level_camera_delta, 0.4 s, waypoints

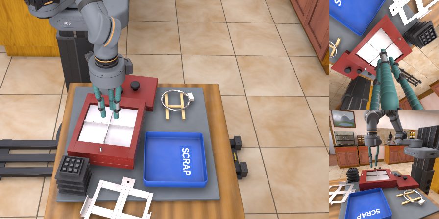R -126 868 797, 0 100 -2, -11 -2 -99, 30. Base. Camera 1895, 3 73 68, 100 -5 0

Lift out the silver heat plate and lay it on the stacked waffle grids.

R516560526502499499493 B500499500
